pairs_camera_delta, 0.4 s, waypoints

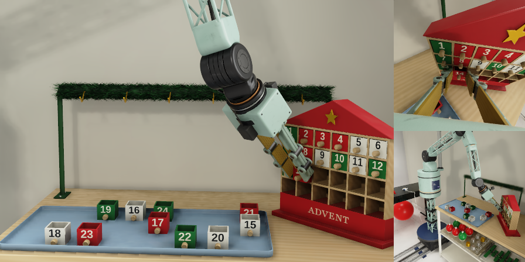R 238 90 1473, 52 67 53, 63 12 -77, 43. Base. Camera 448, 1 -99 -15

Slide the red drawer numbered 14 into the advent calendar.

position x=+0 y=+0 z=+0 rotation rx=+0.1 ry=-0.5 rz=-0.1 grip=+11 | base forward=+0 left=+0 turn_left=+0.0
